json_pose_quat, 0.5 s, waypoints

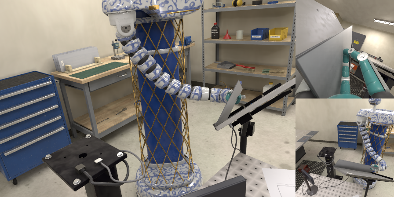R 461 378 107, 91 -21 36, -20 -98 -8, 1, tips 0 -12 146, 8 -2 146, -1 4 144. Camera 1598 -69 613, -93 -2 -37, 2 99 -11
{"arm": {"position": [0.461, 0.378, 0.107], "rotation": [0.062, 0.557, -0.088, 0.823], "gripper": 0.001, "thumb": [0.000, -0.012, 0.146], "index": [0.008, -0.002, 0.146], "middle": [-0.001, 0.004, 0.144]}}

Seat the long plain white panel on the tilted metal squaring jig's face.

{"arm": {"position": [0.450, 0.391, 0.098], "rotation": [0.090, 0.590, -0.025, 0.802], "gripper": 0.024, "thumb": [0.000, -0.027, 0.146], "index": [0.021, 0.009, 0.147], "middle": [-0.017, 0.012, 0.146]}}
